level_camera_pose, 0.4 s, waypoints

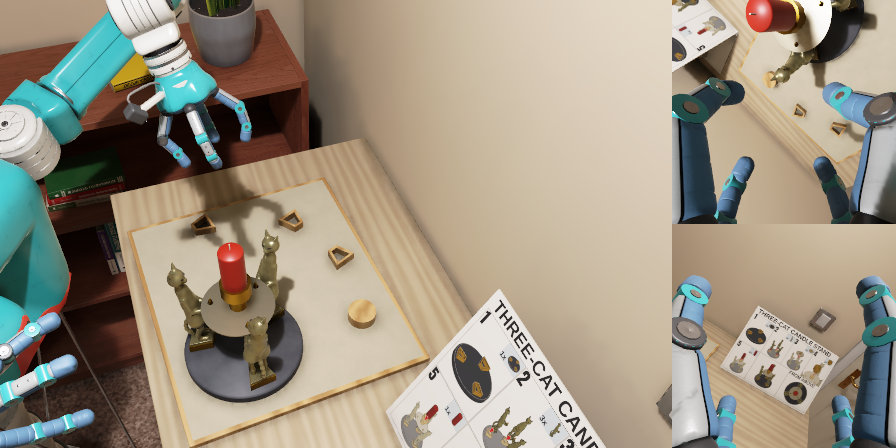R -215 541 288, 86 7 50, 47 25 -85, 126, tips 0 -73 123, 72 0 123, 0 72 123, -72 0 123. L -161 655 742, 37 90 -24, -91 30 -28, 78, tips 0 46 123, 47 0 123, 0 -46 123, -46 0 123. Base. Camera 1024, 2 74 67, 100 -2 0
R446635322586507550547525415126t500500500i500500500m500500500r500500500 L460664436537590476409530472078t500500500i500500500m500500500r500500500 B500500500

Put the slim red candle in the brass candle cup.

L460664436537590476409530472079
